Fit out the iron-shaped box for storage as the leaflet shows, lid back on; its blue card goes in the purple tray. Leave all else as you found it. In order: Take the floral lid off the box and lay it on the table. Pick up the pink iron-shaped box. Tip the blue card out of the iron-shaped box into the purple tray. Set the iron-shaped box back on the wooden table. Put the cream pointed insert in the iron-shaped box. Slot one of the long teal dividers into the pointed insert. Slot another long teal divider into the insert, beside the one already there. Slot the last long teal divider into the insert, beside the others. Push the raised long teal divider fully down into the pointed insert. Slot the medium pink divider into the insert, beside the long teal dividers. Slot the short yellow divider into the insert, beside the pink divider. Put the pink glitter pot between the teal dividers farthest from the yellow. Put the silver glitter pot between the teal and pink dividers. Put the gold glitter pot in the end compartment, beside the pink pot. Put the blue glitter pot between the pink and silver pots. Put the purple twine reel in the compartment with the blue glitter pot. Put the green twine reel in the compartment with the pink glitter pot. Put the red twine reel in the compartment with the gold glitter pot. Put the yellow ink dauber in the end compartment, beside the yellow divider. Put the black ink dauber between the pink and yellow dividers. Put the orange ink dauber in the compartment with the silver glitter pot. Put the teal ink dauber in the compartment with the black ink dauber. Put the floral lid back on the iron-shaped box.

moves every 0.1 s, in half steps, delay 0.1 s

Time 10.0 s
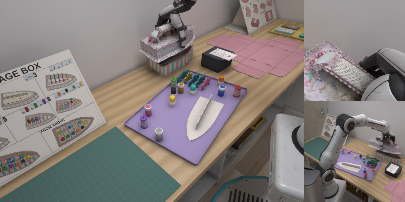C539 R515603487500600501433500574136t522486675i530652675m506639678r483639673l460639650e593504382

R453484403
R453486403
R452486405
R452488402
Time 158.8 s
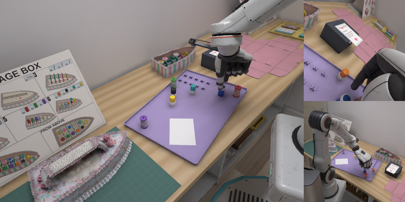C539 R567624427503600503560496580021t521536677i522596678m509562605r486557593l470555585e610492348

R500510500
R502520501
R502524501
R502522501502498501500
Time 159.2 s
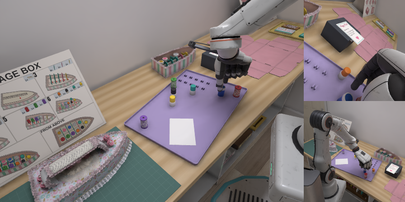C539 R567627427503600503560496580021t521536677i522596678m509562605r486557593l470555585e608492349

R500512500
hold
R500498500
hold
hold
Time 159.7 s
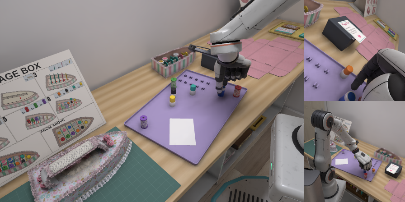C539 R567630427502600504559496581021t521536677i522596678m509562605r486557593l470555585e607493351

hold
hold
R499498502
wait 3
Rt500506500i499495500
hold
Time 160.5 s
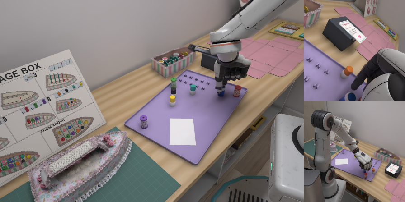C539 R567630428502600504559496581021t521536677i522596678m509562605r486557593l470555585e607493351

Ri500494500
Rt500504500i501494500
Rt500504500
Rt500500499i500498500
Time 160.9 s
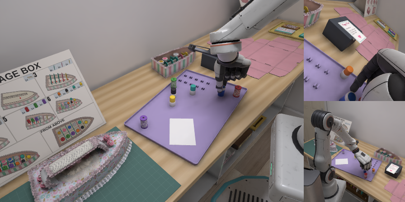C539 R567630428502600504559496581011t521543677i522589679m509562605r486557593l470555585e607493351

Rt500503499i500495499m500500499r500500499l501500499
Rt501507498i501491497m500500495r500500496l501500496
Rt501510498i501490497
Rm500500495r500500496l501501496
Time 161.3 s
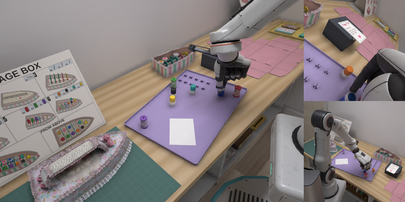C539 R567630428502600504559496581010t521543676i522586678m509562602r486557591l470556582e607493351

R502490501t501511498m500500496r500500496l501501496
R500472504m500500496r500500496
R488460518m500500496r500501496l500501497
R473456542500496500500t501509498m500500496r500501496l500501497
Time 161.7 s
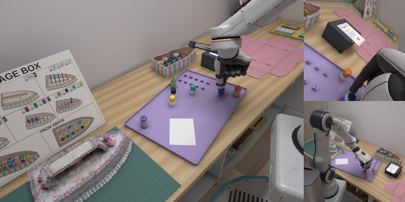C539 R567626428502600504559496581009t521544677i522586678m509563597r486557586l470557578e608492349

R459460564500492500500m500500496r499501496l500501497
R450468577500492500500t500508498i501492498m500500496r499501496l500501497
R447478582500492500500i501493498m500500496l500501497
R442482586500492500500t500507498m500501496r500502498l500501498
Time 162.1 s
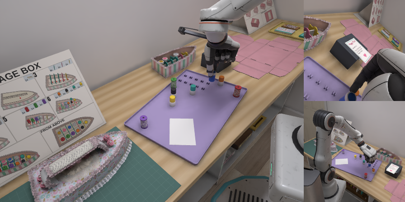C539 R557618443502600503555497584009t521544677i522587678m510563592r486558581l469558574e605493353

R442482586503492499500
R443484584503490499500i501493498r500502499
R446484584503490502500t501508498r499502499
R446482584503492502500t501509498i501492498
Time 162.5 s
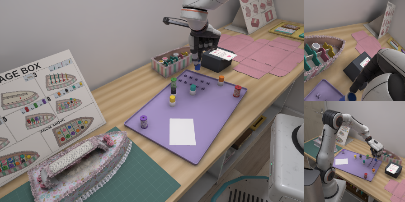C539 R544615461503600502549497587010t521544676i522587678m510564589r486560580l469559572e594497365

R444482583503492502500t501510498i501491498
R443482584503492502500
R444484586503490502500t501509498
R443486587503490502500t501507498i501492498
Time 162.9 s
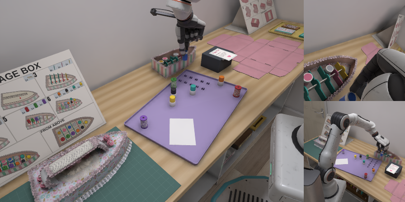C539 R532611480502600502544497590009t521545677i522587678m510564589r485561579l469559572e586504376

R446494579503492502500t501505498i501494498m499500501
R450502573503492502500t501504499i501495499m499500502r500500501l501500501
R464514555503494502500t500503499i500496499m500499504r500499503l501499503
R480524530503496502500t500507498i501494498
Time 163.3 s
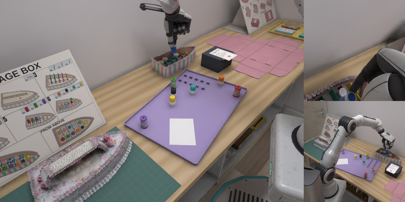C539 R520611497502600502538497592010t522544676i522587678m509564590r486561580l469559573e577515388

R491522513t500508498i501492497m500500501r500500501l501500500
R496510502i501491497m500501498r500501498l500501498
Rt501510498i501490498
Rr500501498
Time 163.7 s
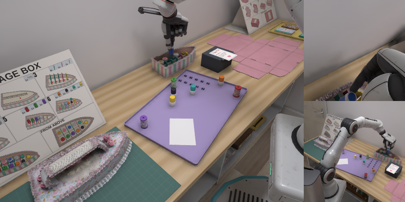C539 R518615500502600503537496593010t521544676i522587678m509564591r486561581l469559573e574519392

Rm500500499
Rt501509498
Rt500507498i501492497
R502498497t500505499i501494498
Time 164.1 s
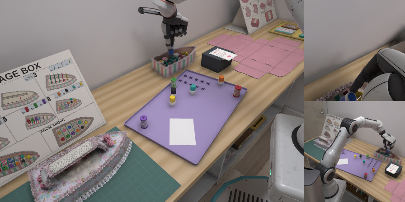C539 R518615500502600504537496593009t521544676i522587679m510564589r486561580l469559573e575519391

Rt501504499i501495498m499500502r500499501l501499501
Rt501506499i501494499m499499503r500499502l501499502
Rt501509498i501492498m500500502r500500501l501500501
Rt500510498i501491498m500500499r499501499
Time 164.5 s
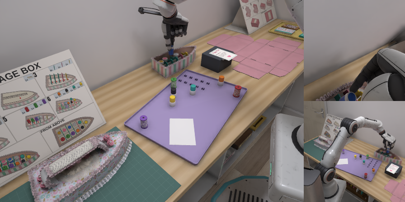C539 R518615500502600504537496593010t521544677i522587678m509563591r486560582l469558574e575519391

Rt500508498m500501498l500501499
R500500496t500507498i501492498l500500499
R500506496t501506498i501494498
R500518496t501505499m500499502r500500501l501499501
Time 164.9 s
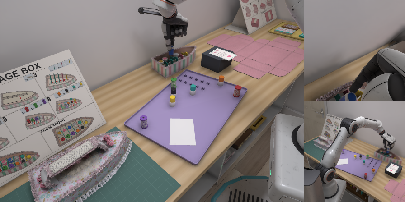C539 R518616500502600504537496593010t521544677i522587678m509564590r485561580l469559573e575519391

R501528498t501504499i501495499m500499503r500499502l501499502
R501536498t501507498i501493498
R501536498t501510498i501491498m500501500r500500499l501500500
R501530498m500501498r500501498l501501498
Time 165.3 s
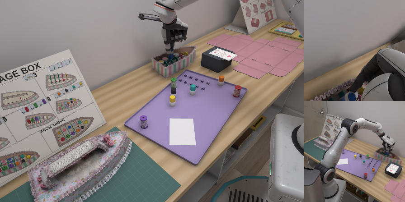C539 R518623500502600503537496593009t522544676i522587678m509563592r485560582l469558575e574520392

R501522498l500501498
R501512498t501508498m500500498r500501498
Rt500506499i500493498
Rt500504499i500495498m500500501r500500501l501500501
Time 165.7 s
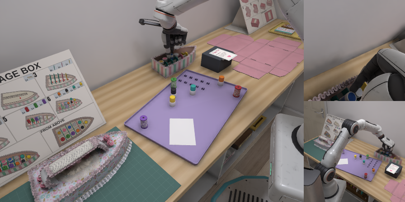C539 R518627500502600504537496593009t522545677i522587679m509564590r486561580l469559573e572522393

Rt500503499i500496499m500499503r500499503l501499502
Rt500502499i500497499m500500503
Rt500501500i500499500m500500499r500500499l500500499
Rt500499500i500499500
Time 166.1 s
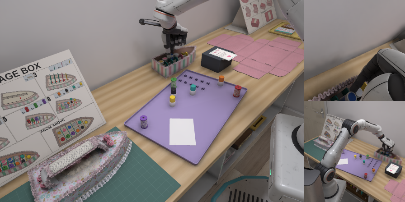C539 R518627500502600504537496593010t522544676i522588678m509563592r486560583l469558575e572522393

Rt500499500i500501500
Rt500498500i500501500m500500499r500501499
Rt500497500i500502499
Rt500493500i499506499m500500502r500500501l500499502
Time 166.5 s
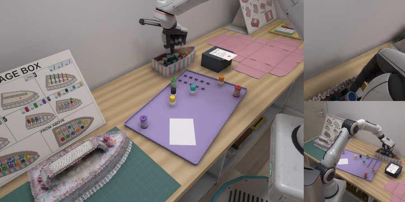C539 R518627500502600504537496593012t522543676i522589679m510563590r486561580l468559573e572522393

Rt500490500i500508499m500499507r500499502l501498505
Rt500489500m500499505r500497509
Rt500495500i500503500m499499510r500499506l502497505
R501494498t500501500r500499504l502497504
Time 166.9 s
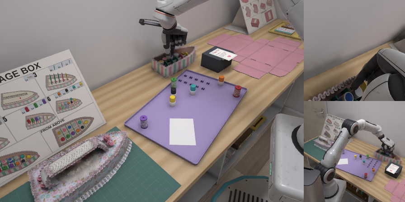C539 R518627500502600504537496593025t522533676i522597678m510562595r486558586l469557578e572522393

R501478498t500504500i500499500m499500507r500500503l501498504
R500460493
R493450467m500500503r500500503l500500502
R483454434r500500503l500501502
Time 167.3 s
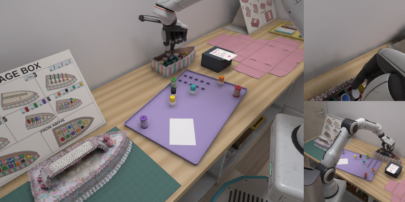C539 R518622499501600504537496593022t522536676i522598678m509562603r486558590l470554582e573521392

R475470410500502500500m500500502
R473490399r500499502
R470502392498502499500l500501501
R471504391498502499500r500499501
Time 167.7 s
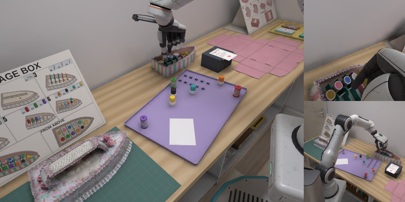C539 R512617479501600505538495593022t522536676i522597678m509561605r486558593l470555584e575513382

R469506389498504499500
R471506393
R470506392496502500500
R471506391496502500500
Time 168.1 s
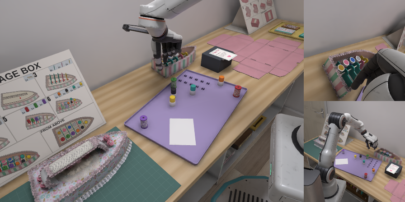C539 R506618456501600505540495592022t522536676i522597678m509561605r486557594l469556585e574508372

R471506391
R471508391497504501500
R471506393
R470506392
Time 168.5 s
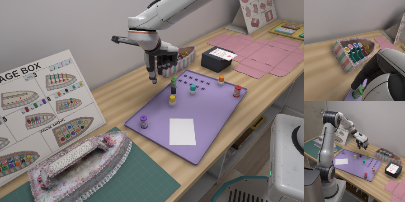C539 R499619433501600505542495591022t522536676i522597678m509561605r486557594l469556585e573506363

R471506393497502498500
R471508393
R470508392497502501500
R471506393497502501500
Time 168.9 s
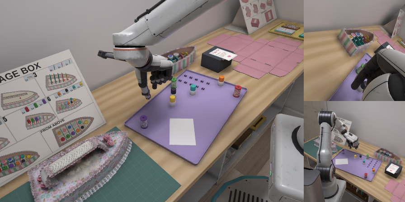C539 R492621409502600505543495590022t522536676i522597678m509561605r486557594l469556585e570506355

R473506399497502501500
R476508413497502501500
R482514436
R490518460
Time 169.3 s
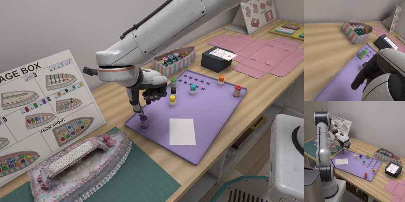C539 R486622389502600505544495590022t522536676i522597678m509561605r486557594l469556585e566508348

R499512483
hold
R502498501
hold
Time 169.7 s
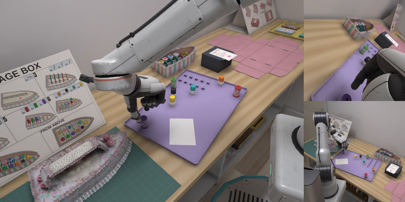C539 R486624385502600504544496590022t522536676i522597678m509561605r486557594l469556585e564509346

hold
hold
R503496502
R505496503
hold
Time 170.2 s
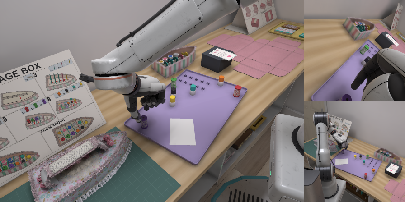C539 R485624385502600504544496590022t522536676i522597678m509561605r486557594l469556585e564509346

hold
hold
R503510499500502500500
R503522499
R503524499
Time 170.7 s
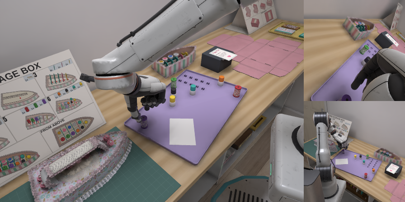C539 R486625386502600504545496589022t522536676i522597678m509561605r486557594l469556585e563509346

R503520499
R503512499
hold
hold
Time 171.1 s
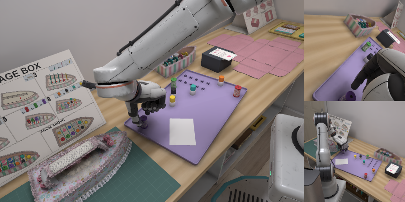C539 R486630385502600504545496589022t522536676i522597678m509561605r486557594l469556585e561511346

Rt500502500
Rt500507500i500493500
Rt500503500i500496500
Rt500503499m500500499r500500499l501500499
Rt499500500i499499500m500501500r499500500l501500500
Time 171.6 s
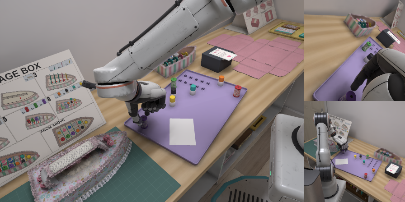C539 R486630385502600504545496589015t522541676i522593678m509561605r486557594l469556585e561511346

Rt499503500i499496500
Rt500502501m500500501r500500501
Rt500503500i500495500m500500501
Rt500504500i500496500
Rt500503499i500497499r500500499
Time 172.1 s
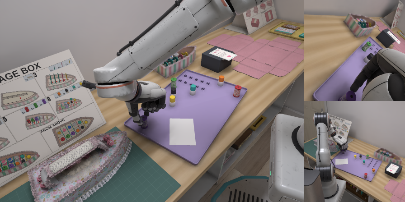C539 R486630385502600504545496589011t521543677i522590678m509562605r486557594l470556585e561511346

Rt501506498i501494498m500500496r500501496l500500497
Rt501509497i502491497r500500496l501500496
R502496501t501509498i501492498m500500495r500500496
R504480505i501492498m500500495r500500496l501501496
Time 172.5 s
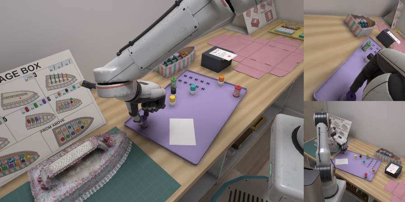C539 R486630385502600504545496589009t521545676i522588678m509562602r486557590l470556581e561511346

R507464512500502500500r500500496
R518458535498504499500m500500496r500501496l501501497
R527460561498506499500m500500496r500501496l500501497
R535468582500510500500
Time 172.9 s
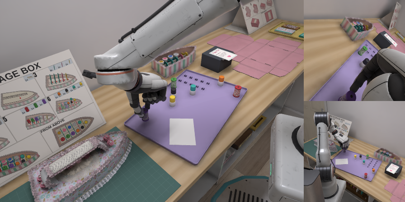C539 R488623391502600503547496588009t521545676i522588678m509562597r486558586l470557578e564509347

R538478592502512501500m500500496r499501496l500501497
R541484598500512500500m500500496r499501496l500501497
R539486597500512500500
R539486597503512499500m500501497r500502498l500501498
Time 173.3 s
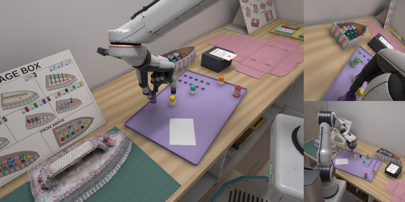C539 R496619411502600502554497584009t521545676i522588678m509562592r486559581l469558574e569506354

R539488594503512499500
R541488595503512499500
R541488595503510499500
R539488597503510499500
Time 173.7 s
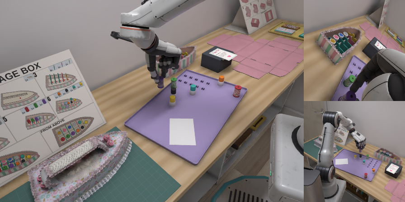C539 R504616432502600502561497579010t521545676i522588678m510563590r486560580l469559572e571507362

R539490594503512499500
R539488594503512499500
R541488595502512501500
R541488595502512501500
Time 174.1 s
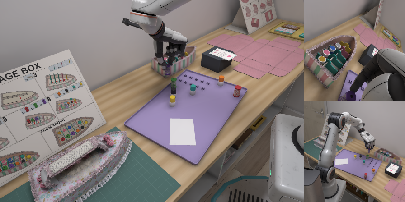C539 R512614453503600502568497573010t521545676i522588678m510563590r486560580l469559572e572509371

R539488594503512499500
R539488594503512499500
R539490594503510499500
R537496586503510499500
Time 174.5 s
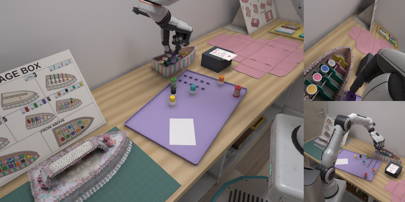C539 R521612474503600501574497567010t521545676i522588678m510563590r486560580l469559572e572514381

R530502575503508499500
R519514551503506499500
R511520526
R506514509
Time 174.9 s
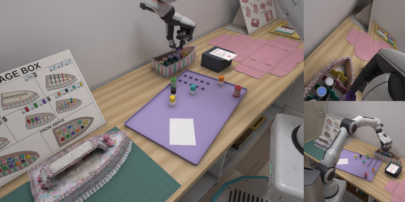C539 R526614488504600501578497562010t522545676i522588678m510563590r486560580l469559572e571521391

hold
hold
R499498497502500501500
hold
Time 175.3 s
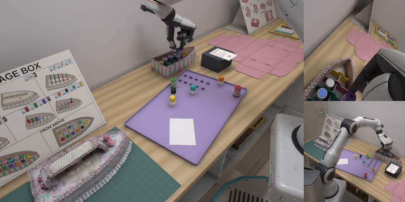C539 R527615489503600502578496562010t521545676i522588678m510563590r486560580l469559572e571522391

hold
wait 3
R499496497
hold
hold
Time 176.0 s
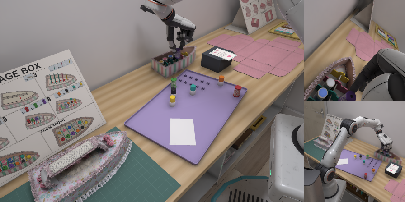C539 R526615489503600502578496562010t522545676i522588678m510563590r486560580l469559572e570522391

hold
R502504497
R502510497
R502522497
R503534499
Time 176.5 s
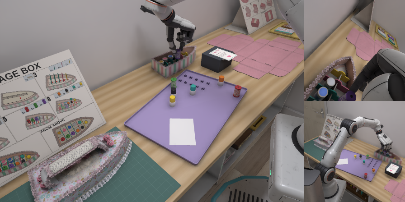C539 R526616489503600502578496563010t521545676i522588678m510563590r486560580l469559572e570522391

R503544499
R501546498
R501540498
R501528498
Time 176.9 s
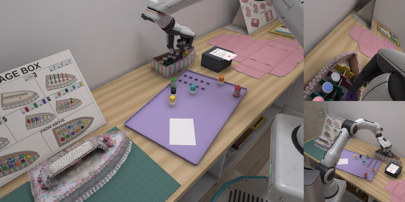C539 R527625489503600502578496562010t521545676i522588678m510563590r486560580l469559572e569525393

R501514498
hold
hold
hold
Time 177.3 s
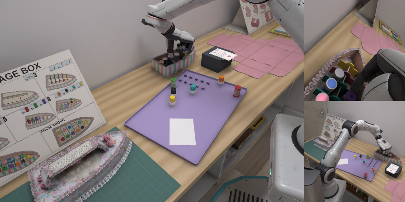C539 R526630489503600502578496562010t521545676i522588678m510563590r486560580l469559572e568526394

Rt502507498i501493498m500501499r499501499
Rt500503499i500497499m500500499
Rt500499500i500501500m500499500r500499500
Rm500499501r501499500
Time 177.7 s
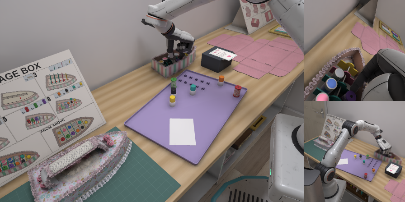C539 R526630489503600502578496562011t522544676i522588678m510564589r486561579l469559572e568526394

Rt500498500i500502500
Rt500498500i500502500
Rt500495500i500505500m500500501r500500501l500500501
Rt500495500i500506500m500500503r499500505l500499502
Rm499499510r499499505l501497508
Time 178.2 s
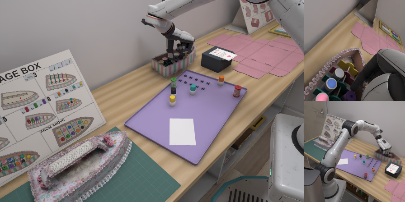C539 R526630489503600502578496562017t522540676i522593678m510563590r487560580l469559573e568526394

Rt500498500i499502500m499498511r499498510l501498505
R502496497i499501500m500497507l501497505
R502482497m500499505r500499507l501498504
R501464498r500500503
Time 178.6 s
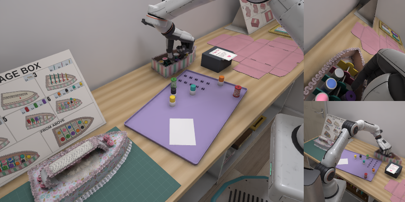C539 R527629489503600502578496562020t521537676i521597678m509560601r486557590l469555580e568526394

R501440498t500499500r500500503
R500424493m500501502l500501502
R494436465500496500500
R485460431500488500500m500501502l500501502
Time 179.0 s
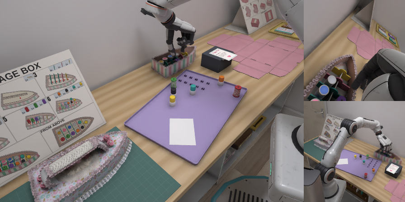C539 R526616488503600503578496563021t521537676i521597678m509560604r486557594l470555583e570522391

R482492407500484500500m500501502
R482514400500484500500
R483526398498484499500
R482526400498482499500
